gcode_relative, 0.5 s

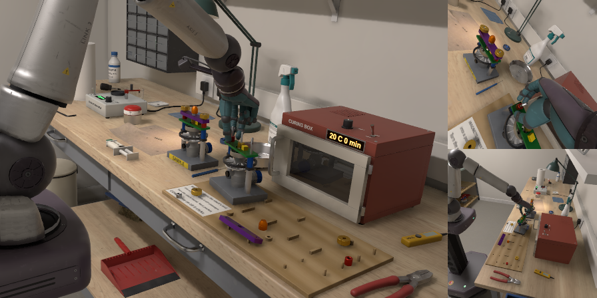R 583 148 139, 2 1 -100, 88 48 2, 22, tips 15 28 124, 23 65 125, 6 66 125, -10 41 62, -22 40 55. Base. Camera -97 -702 456, 58 75 -31, 80 -59 7

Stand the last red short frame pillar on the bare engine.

G91 G1 X-3.0 Y-50.7 Z52.9 A-0.1 B-0.1 C3.6 S22.3
M100 (middle) 1.1 -0.6 0.0
M100 (ring) 0.2 0.3 2.6
M100 (little) 0.6 0.2 3.1
